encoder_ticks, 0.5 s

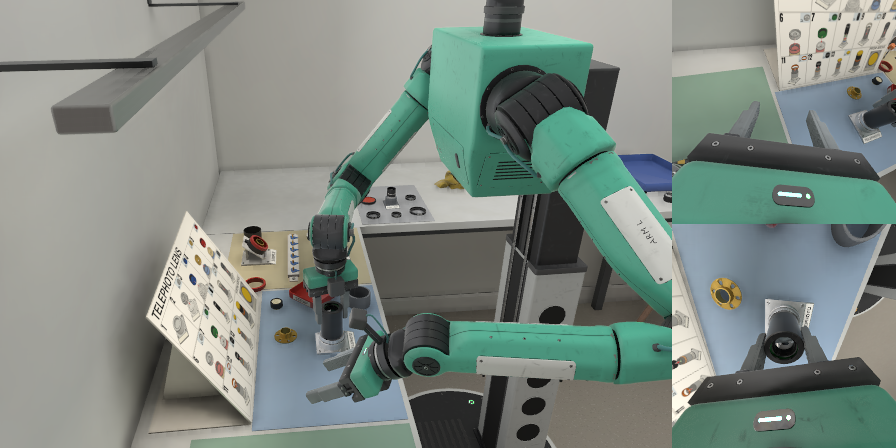R joints 38 4 -75 95 -142 100 154, 408 102 82, 0 0 -100, -97 -25 0, 49. L joints -34 47 8 122 -125 30 -14, 445 375 149, 74 -35 -58, -42 -91 0, 70. Torso joints 817. Base. Camera 482 1046 776, -8 -89 -44, -100 10 -1
2482,2092,1195,3124,437,3182,3801,49,1662,2588,2141,3436,625,2392,1890,70,817,0,0,2048

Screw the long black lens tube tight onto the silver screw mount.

2467,2088,1211,3122,420,3191,3865,64,1661,2588,2141,3437,625,2391,1890,70,817,0,0,2048
